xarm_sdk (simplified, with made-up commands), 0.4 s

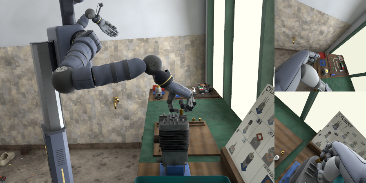R 273 -651 245, -1 -1 -100, 89 -46 0, 9, tips 17 30 106, 17 65 108, 7 43 74, -10 41 65, -22 40 58. L 478 371 555, 64 -54 -54, -44 -84 32, 96, tips 15 12 123, 21 -106 124, 4 -106 125, -13 -107 122, -28 -104 102. Base. Camera -273 -1347 576, 45 86 -26, 88 -48 -7
right.set_servo_cartesian([272.6, -650.8, 245.5, -179.8, 0.5, 62.4])
right.set_gripper_position(83)
right.move_thumb(17.0, 29.6, 106.2)
right.move_index(17.5, 64.7, 107.9)
right.move_middle(6.5, 43.3, 73.5)
right.move_ring(-10.3, 40.6, 64.8)
right.move_little(-22.0, 39.8, 58.0)
left.set_servo_cartesian([478.3, 371.4, 554.8, 149.7, -51.0, -3.5])
left.set_gripper_position(850)
left.move_thumb(15.0, 12.0, 123.1)
left.move_index(21.1, -105.6, 124.2)
left.move_middle(3.9, -106.2, 125.3)
left.move_ring(-12.6, -106.9, 121.5)
left.move_little(-28.2, -104.4, 102.2)
base.move(0.0, 0.0, 0.0)

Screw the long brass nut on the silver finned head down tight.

right.set_servo_cartesian([276.4, -650.3, 244.8, -179.7, 0.0, 104.8])
right.set_gripper_position(86)
right.move_thumb(16.9, 28.8, 106.4)
right.move_index(17.8, 63.9, 107.7)
right.move_middle(6.5, 43.4, 73.7)
right.move_ring(-10.3, 40.6, 65.4)
right.move_little(-21.0, 39.7, 59.2)
left.set_servo_cartesian([478.8, 371.1, 554.7, 149.7, -50.9, -3.5])
